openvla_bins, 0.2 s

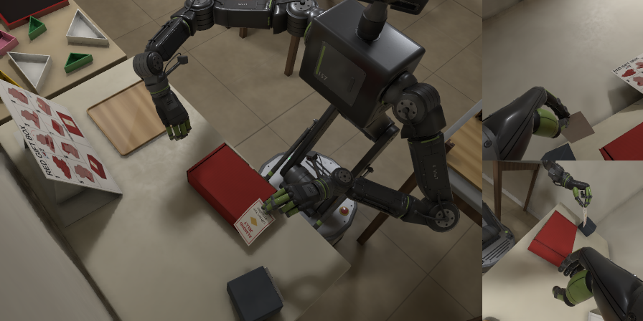R -192 -102 1247, -8 49 87, 63 70 -34, 29, tips 15 25 124, 21 69 125, 4 69 125, -12 70 122, -28 72 109. L 72 130 1088, -82 54 20, 36 22 91, 0, tips 15 -41 123, 22 -51 125, 7 -52 124, -10 -43 57, -22 -41 52. Base. Camera 1171, 5 -52 -85

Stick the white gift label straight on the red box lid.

128 128 128 128 128 128 79 128 128 128 128 128 128 128 128 128 128 128 128 128 128 128 109 99 147 129 123 120 0 128 128 128 128 128 128 128 128 128 128 128 128 128 128 127 128 128 128
